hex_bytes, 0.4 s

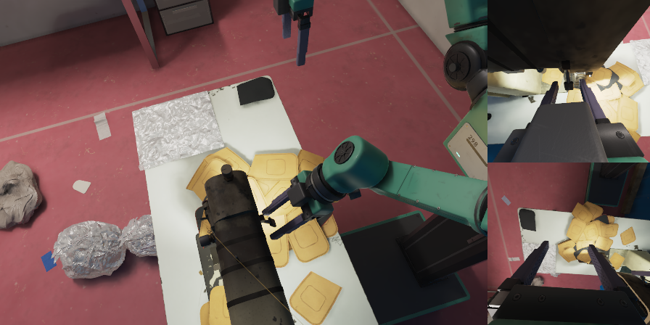R 63 520 572, 0 100 0, 27 0 -96, 80. L 0 652 213, -62 77 -18, -27 0 96, 42. Camera 968, -8 87 48, 100 9 0

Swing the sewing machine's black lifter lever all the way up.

8008008008008008000007FB808809800800800F99
